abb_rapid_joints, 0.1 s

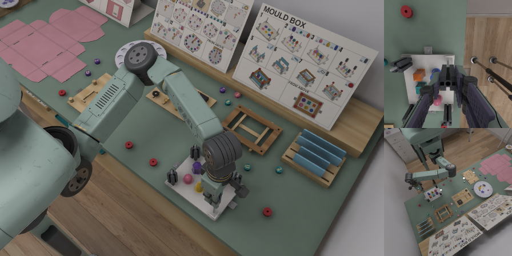R joints -6 108 77 118 69 92 -23, 450 -338 135, 0 0 -100, -100 2 0, 23. Torso joints 618. Base. Camera 113 -516 987, 46 36 -81, 61 -79 0
MoveAbsJ [-6.1,107.6,77.4,118.1,68.6,92.4,-23.1], vmax, fine, tool0;
g_MoveTo 23.3;
Set_torso [618.2];
Set_base [0.0,0.0,0.0];

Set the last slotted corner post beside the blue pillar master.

MoveAbsJ [-6.2,106.3,79.6,119.3,70.7,90.8,-23.5], vmax, fine, tool0;
g_MoveTo 0.0;
